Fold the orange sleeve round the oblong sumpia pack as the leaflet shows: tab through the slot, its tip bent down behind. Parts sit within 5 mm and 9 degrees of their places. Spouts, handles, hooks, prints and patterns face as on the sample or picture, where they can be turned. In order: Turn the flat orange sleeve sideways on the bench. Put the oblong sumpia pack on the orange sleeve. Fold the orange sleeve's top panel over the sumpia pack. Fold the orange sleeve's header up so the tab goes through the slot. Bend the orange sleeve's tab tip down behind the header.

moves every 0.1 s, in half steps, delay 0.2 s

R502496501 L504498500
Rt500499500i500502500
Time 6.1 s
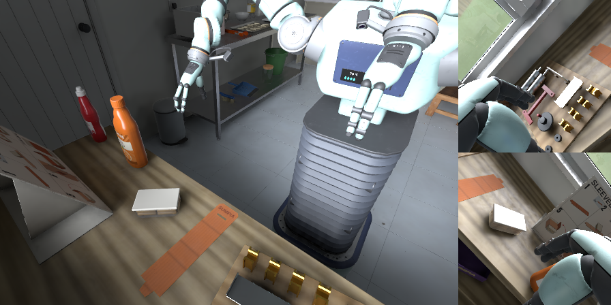C539 R471585415500600500439500420081t513490603i518589604m503590605e507499491 L554552335500600500560500580080t513510603i518411604m503410605e630514312

Rt500493497i500508496m500505498 L502496501
Rt499487493i500515491m500512493 L502496501
Rt500483489i500521486m500515490
Rt499485488i500516488m500516488
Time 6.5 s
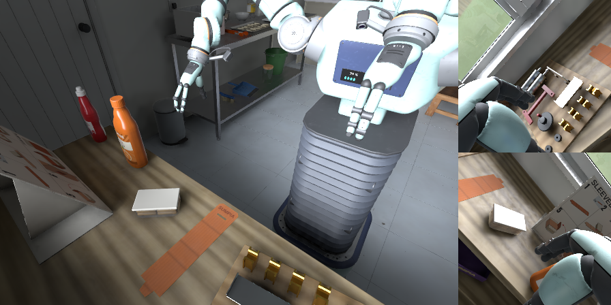C539 R471585415500600500439500420081t512486602i518592603m503592604e507499491 L554552335500600500560500580080t513510603i518411604m503410605e630514312

Ri500511491m500511491
Ri500505494
Rt501498498i500501497
Ri500500499
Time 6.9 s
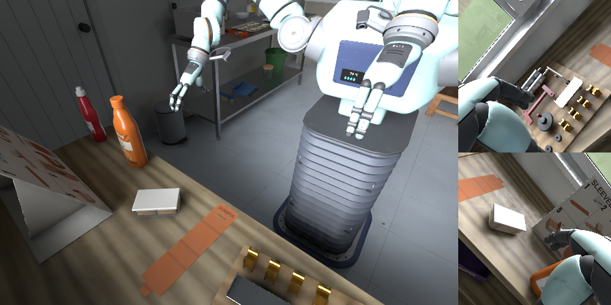C539 R471585415500600500439500420081t512470590i518610591m503609592e507499491 L554552335500600500560500580080t513510603i518411604m503410605e630514312

R503508474503502502500
R505522431506506506500
R499530405505510507500
R495528400504512509500e384734466
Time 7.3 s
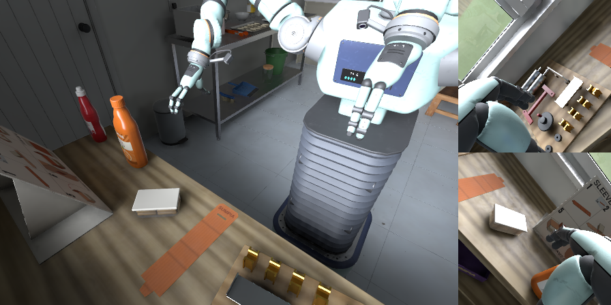C539 R471587411499600502439501421081t513469589i518610590m503610591e504501490 L554552335500600500560500580080t513510603i518411604m503410605e630514312

R497528401504512509500e415716419
R502530395507510508500
R507532396508510509500
R507532396507510511500
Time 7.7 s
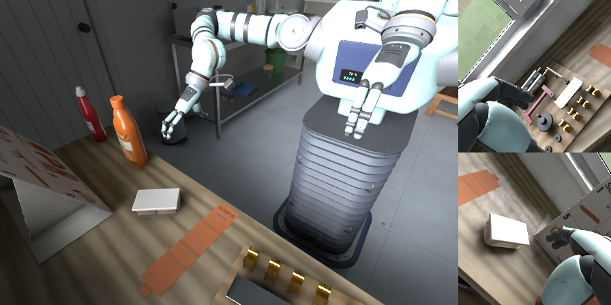C539 R470594389495600507432501427081t513469589i518610590m503610591e482543481 L553552335500600500560500580080t513510603i518411604m503410605e630514312

R505536399506508510500
R503542403507508508500
R502546404507510508500
R502548404504510509500
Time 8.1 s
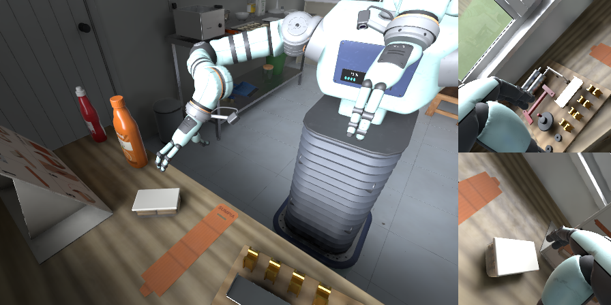C539 R470602367490599513427502432081t513469589i518610590m503611591e478563454 L554552335500600500560500580080t513510603i518411604m503410605e630514312

R503552407504508509500
R503556410506508510500
R502558411507508508500
R501558413505508507500
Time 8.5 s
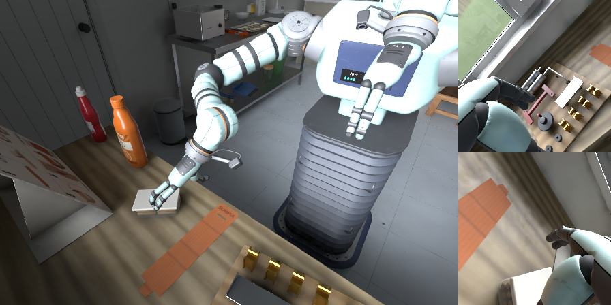C539 R469614346486597519422501438081t513469589i518610590m503611591e484572430 L554552335500600500560500580080t513510603i518411604m503410605e630514312

R502540436
R501514473500500504500
hold
R501496503
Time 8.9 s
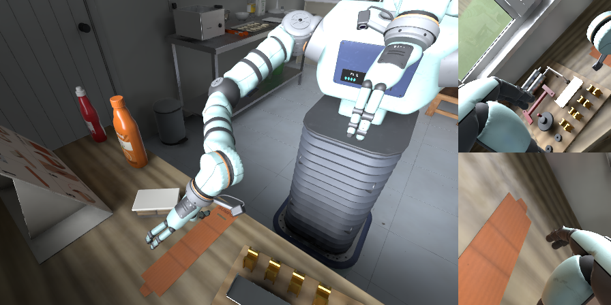C539 R470625331484596524418501442081t513469589i518610590m503611591e496575410 L554552335500600500560500580080t513510603i518411604m503410605e630514312

hold
R500516500
R500542500
R499548502
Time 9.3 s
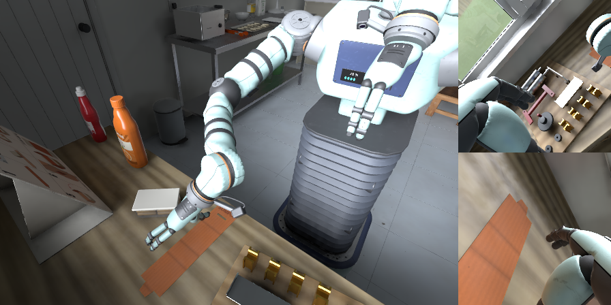C539 R469625331482596524419500442081t513469589i518610590m503611591e496575409 L554552335500600500560500580080t513510603i518411604m503410605e630514312

R501538503
R502520504497500501500
hold
R501502503
